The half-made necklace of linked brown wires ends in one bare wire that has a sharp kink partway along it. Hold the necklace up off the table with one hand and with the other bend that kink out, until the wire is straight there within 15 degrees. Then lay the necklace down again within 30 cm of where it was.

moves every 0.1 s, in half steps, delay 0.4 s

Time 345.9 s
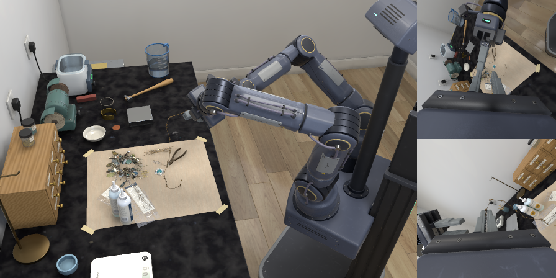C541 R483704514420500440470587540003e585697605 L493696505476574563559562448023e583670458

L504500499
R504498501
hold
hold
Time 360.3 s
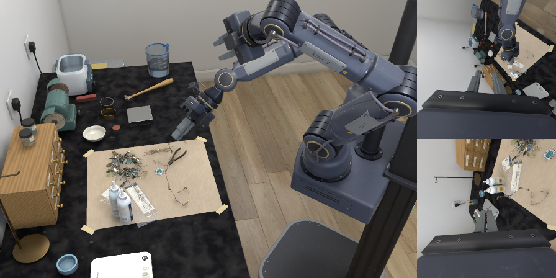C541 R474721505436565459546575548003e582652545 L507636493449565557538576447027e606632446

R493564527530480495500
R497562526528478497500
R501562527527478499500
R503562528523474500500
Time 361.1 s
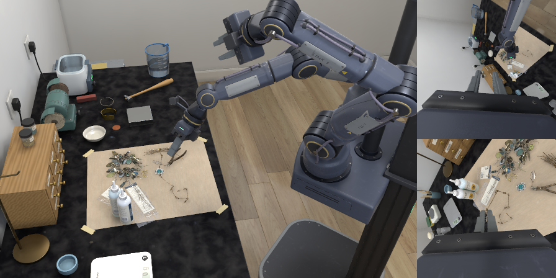C541 R470749516451583474527543586003e572673543 L507636493449565557538576447027e606632446

R520560528518470501500
R522558526518470503500
R525554525518470503500
R526548521518470503500
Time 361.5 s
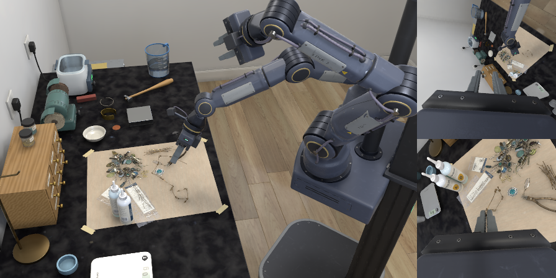C541 R472760522455586475508532595003e569677546 L507636493449565557538576447027e606632446

R515524512512482501500
R507504506
hold
R502498501
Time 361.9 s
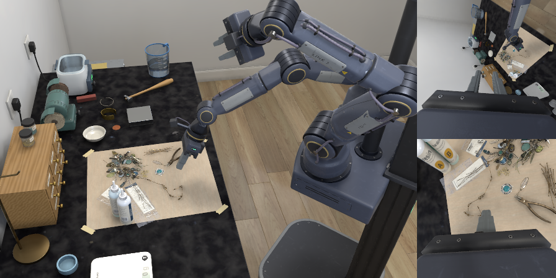C541 R476773527459588477485518597000e567680550 L507636493449565557538576447027e606632446

hold
hold
hold
hold
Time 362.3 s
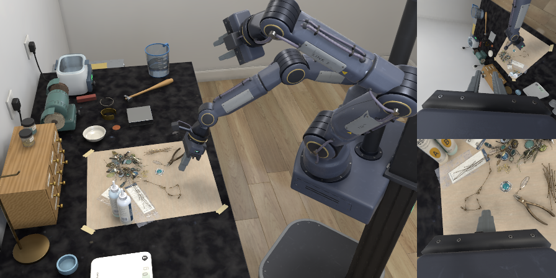C541 R477775528460589479480514597000e567681551 L507636493449565557538576447027e606632446

hold
hold
hold
hold
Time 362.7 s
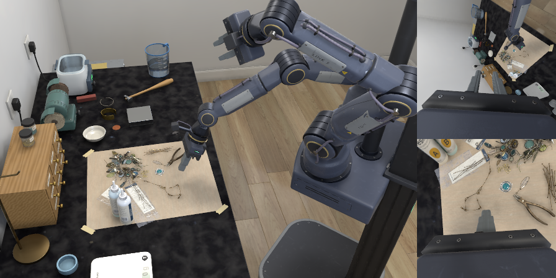C541 R477775528460589479480515597000e567681550 L507636493449565557538576447027e606632446

hold
hold
hold
hold
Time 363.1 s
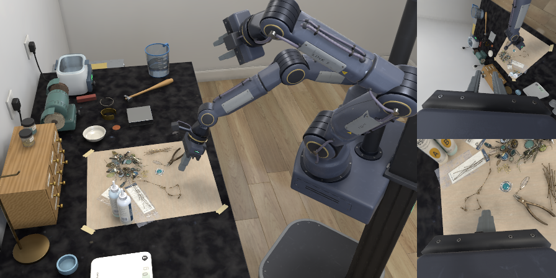C541 R477775528460589479480515597000e567681550 L507636493449565557538576447027e606632446

hold
hold
hold
R509486504500500500540 L498510501501496498497
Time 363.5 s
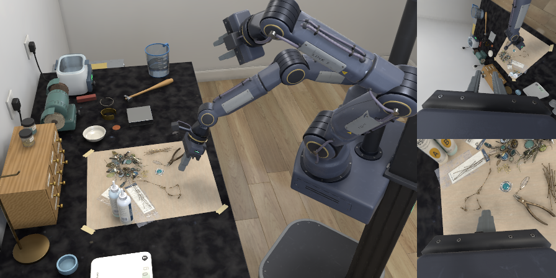C541 R477775528460589479480515597000e567681550 L507636493449565557538576447027e606632446

R516472508 L491522504501490496500
R523458514 L482536506502484492500
R532450521 L478550507503480490500
R546442529 L469564508502474486500
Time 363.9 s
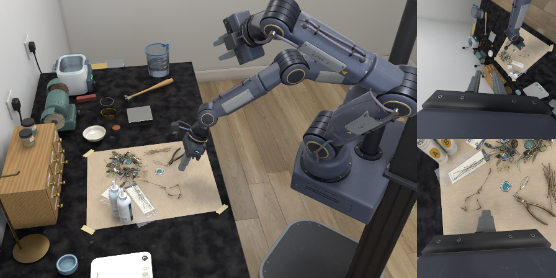C541 R477774529460589479481515597000e567680551 L507637493449565557539576448027e606632446

R559440536 L463574509502470484500
R567444544 L462580511502468484500
R572450550 L462582511504468485500
R573458552 L464580511504468485500
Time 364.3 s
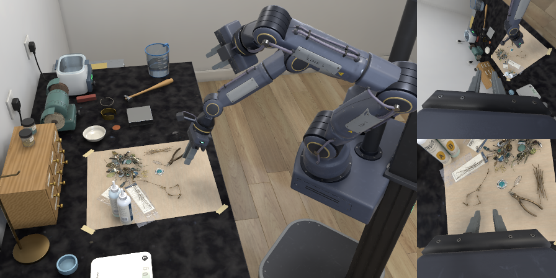C541 R482766532459589479481515597035e569671552 L502646494447567551549574454024e606631448

R575460555 L462584511503466482500
R574466556 L465582514502468484500
R576470557 L467582516502468484500
R578474559 L468580519502468484500
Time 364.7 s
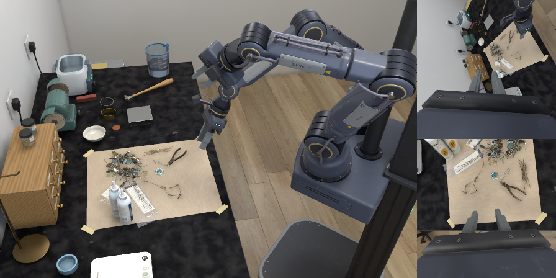C541 R496754542459589478480515597040e578653560 L493663496445573540567567470024e602627453

R578478557 L470580519504468485500
R578482559 L470582521504466485500
R576486559 L470582521502466484500
R567492553e545478543 L470578521502468484500
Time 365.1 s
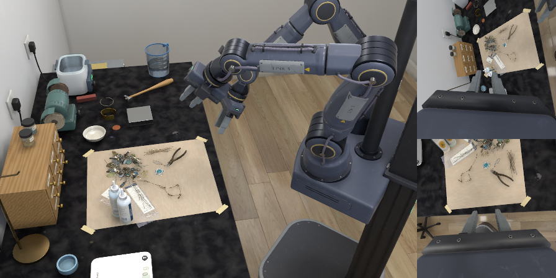C541 R512747554459589478480515597040e588639572 L485681499447580529581558489024e592623460

R555496541 L470578521504468485500
R541496531 L470578519504468485500
R531498525 L470582521505468483500
R517500513 L470580521504468485500
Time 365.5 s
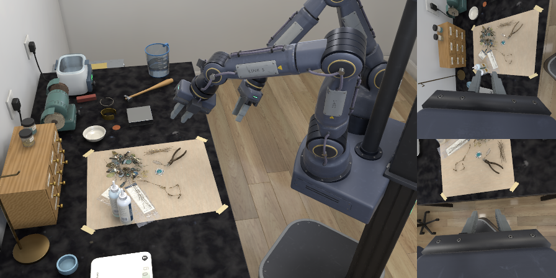C541 R528744566459589478480515597040e599631584 L477700504451585518587548511024e577621466

L472582522502468484500
L474580522502468484500
L474582522505468483500
L474582522504468485500
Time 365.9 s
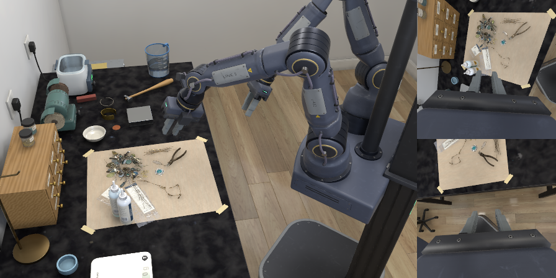C541 R536744573460589479481515597040e606629591 L470717508459591510587536533024e558624472

L476582521504468485500
L478580519504468485500
L479584517502466484500
L480582520502468484500
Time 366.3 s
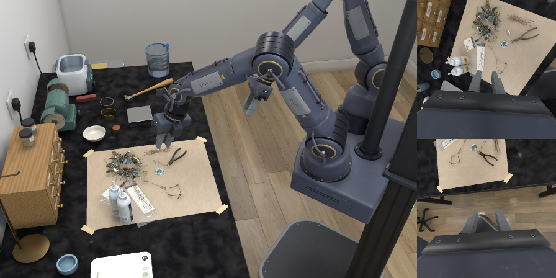C541 R536744573460589479481515597040e606629591 L463738513471596503579522557024e536635484

L482586520504468485500
L483584516504470485500
L485580517504470485500
L488570515504472486500
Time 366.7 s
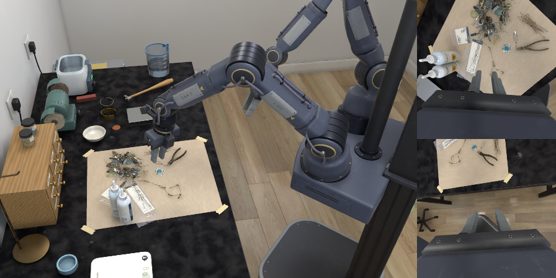C541 R536744573460589479481515597040e606629591 L458754517482598499567513573024e525644491

L490558514503478490500
L493544511502484492500
L496530507502488494500
L499516502
